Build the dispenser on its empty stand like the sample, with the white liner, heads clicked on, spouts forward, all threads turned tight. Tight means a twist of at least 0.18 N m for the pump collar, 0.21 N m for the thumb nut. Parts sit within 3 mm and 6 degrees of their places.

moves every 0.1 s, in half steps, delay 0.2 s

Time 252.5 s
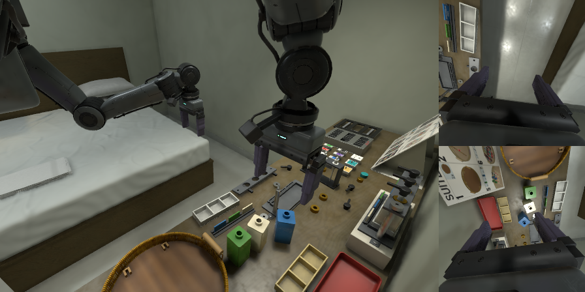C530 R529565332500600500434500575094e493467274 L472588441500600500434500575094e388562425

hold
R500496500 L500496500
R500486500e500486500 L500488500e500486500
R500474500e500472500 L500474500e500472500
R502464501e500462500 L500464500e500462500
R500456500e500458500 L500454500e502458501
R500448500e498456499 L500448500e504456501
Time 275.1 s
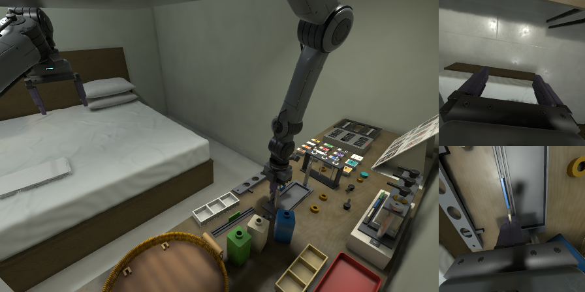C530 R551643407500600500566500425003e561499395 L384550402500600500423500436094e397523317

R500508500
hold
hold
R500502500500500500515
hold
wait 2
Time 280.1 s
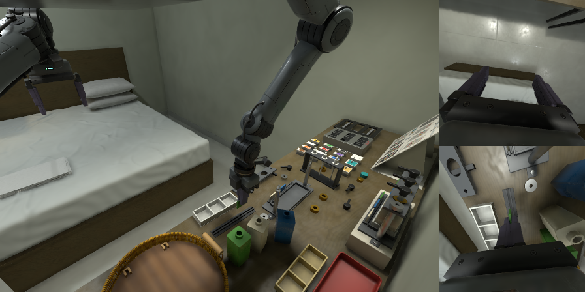C530 R522629390500600501561501420003e563494397 L384550402500600500423500436094e397523317

R587476559498496499500
R587482564500496500500
R586488563500496500500
R586494561500496500500
R588498562502496501500
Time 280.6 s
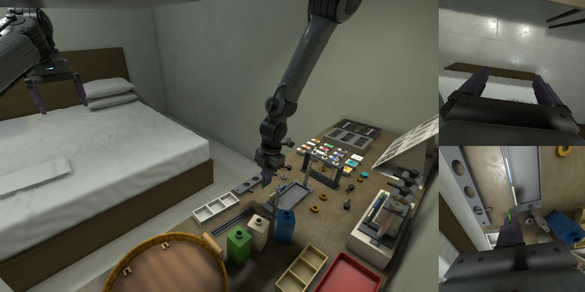C530 R549623409500600500564500423003e567481401 L384550402500600500423500436094e397523317

R588502562502496501500
R584508561501496498500
R569536551
R550564538500498500500
R528576517
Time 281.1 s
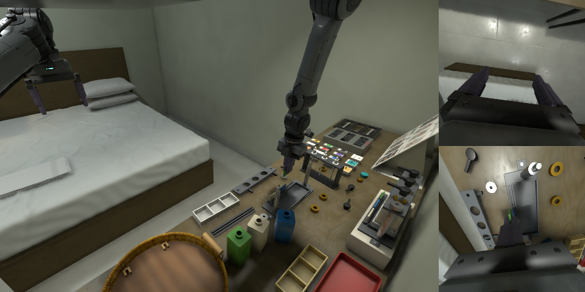C530 R570627424500600500566500425003e566485401 L384549402500600500423500436094e397523317

R509570505
R498544499
hold
hold
hold
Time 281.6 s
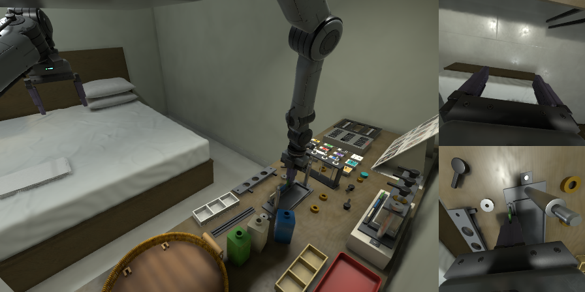C530 R573641426500600500566500425003e557502396 L384549402500600500423500436094e397523317

hold
hold
R502502501
R502506501
R497512501
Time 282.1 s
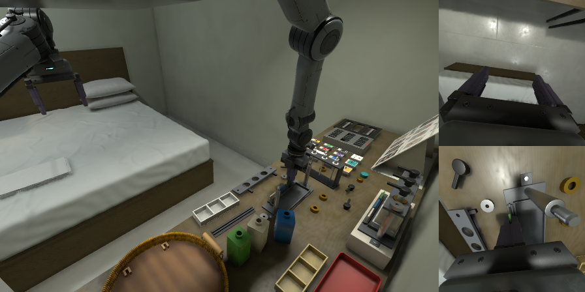C530 R573641426500600500566500425003e557502396 L384550402500600500423500436094e397523317

R497514501
R498516499
R503514499
hold
hold
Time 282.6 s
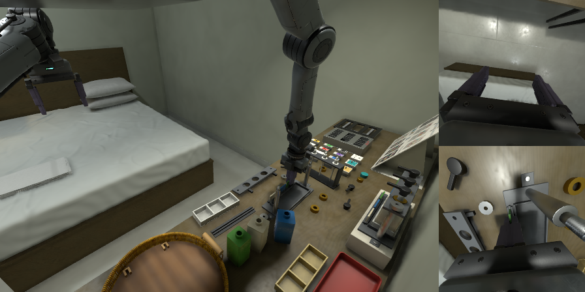C530 R573644426500600500566500425003e552508395 L384550402500600500423500436094e397523317

hold
R500502500500500500515
hold
hold
hold
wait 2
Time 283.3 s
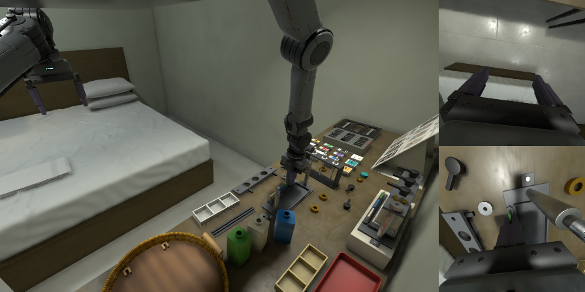C530 R573645426500600500566500425018e552508395 L384550402500600500423500436094e397523317

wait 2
R492474497500498500500
R481450493500492500540
R461448484500476500540e544420531
R426464469500460500540e524438528
R410482461500454500540
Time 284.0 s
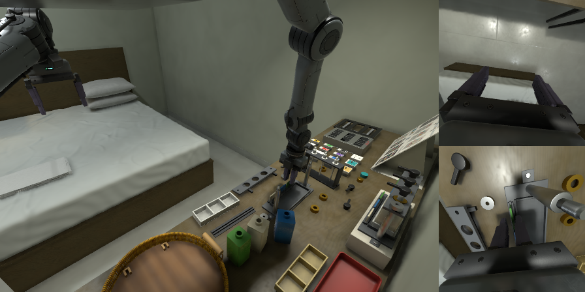C530 R570638426500600500570500429018e560496399 L384550402500600500423500436094e397523317

R410492461500450500540
R409494463498450499540
R409494464497452501528
R409498463499452502500
R410504461500450500500
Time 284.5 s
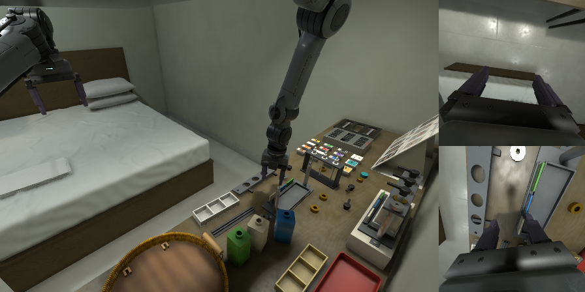C530 R545633415501600500595499467072e560491403 L384550402500600500423500436094e397523317

R407510462500450500500
R407514464500452500500
R412516461500452500500
R410518461500452500500
R411518463500452500500
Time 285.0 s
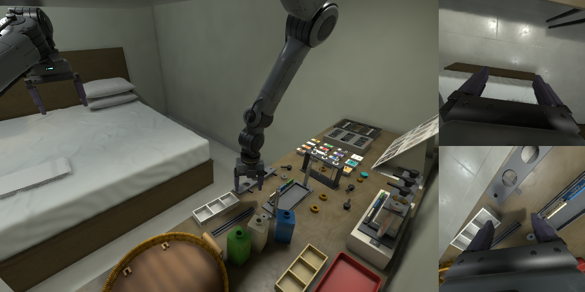C530 R520635405500600500599500515079e553498404 L384550402500600500423500436094e397523317

R412518466500454500500
R426520469500460500500
R442520477500470500500
R469512486500484500500
hold
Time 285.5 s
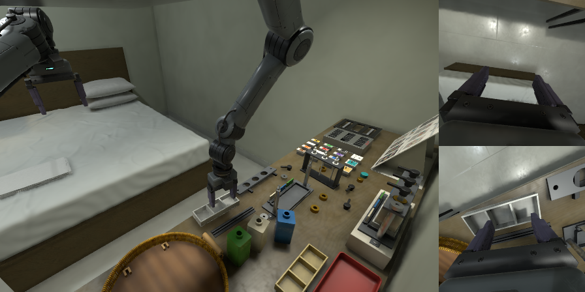C530 R496641395500600500583500556079e540509403 L384550402500600500423500436094e397523317

hold
hold
R499506504
R500516506500498500500
R501524504
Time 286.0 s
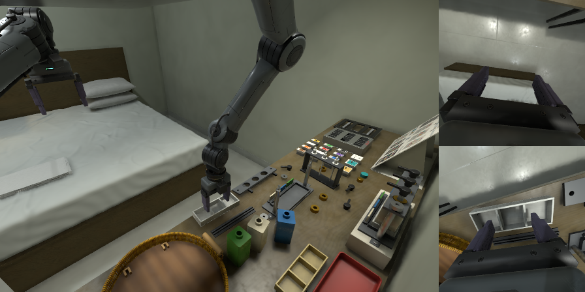C530 R495642394500600500582500558079e539510403 L384550402500600500423500436094e397523317

R502528501
R501522498
R500514500
hold
hold
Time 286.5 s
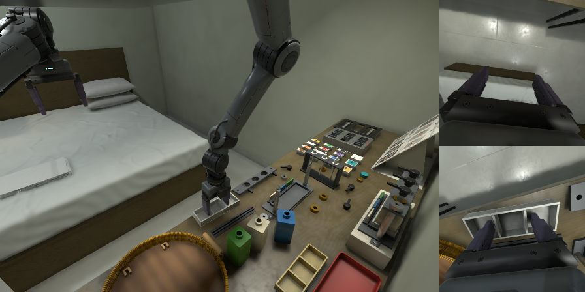C530 R495648395500600500581500559079e535514401 L384550402500600500423500436094e397523317

R500500500500500500460
R500500500500500500460
R500500500500500500460
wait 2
R500500500500500500460
R500500500500500500490
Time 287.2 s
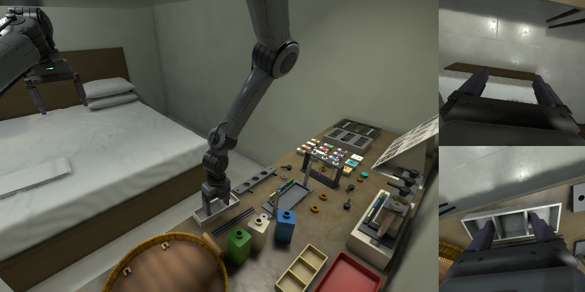C530 R495648395500600500581500559063e535514401 L384550402500600500423500436094e397523317

R500500500500500500490
R500500500500500500490
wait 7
R506472502
R518444504
R545434510
R568436512498498499500
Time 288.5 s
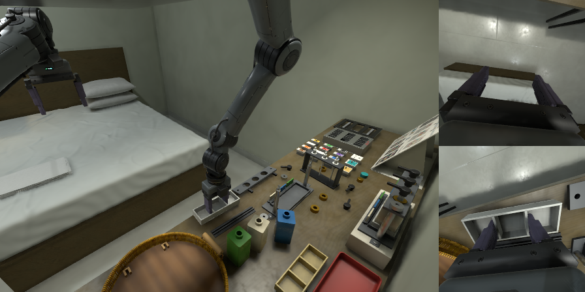C530 R497642395500600501581499559062e540509403 L384549402500600500423500436094e397523317

R581440512498496499500
R582442515499496502500
R582444515499496502500
R584444516
R582442515500498500500
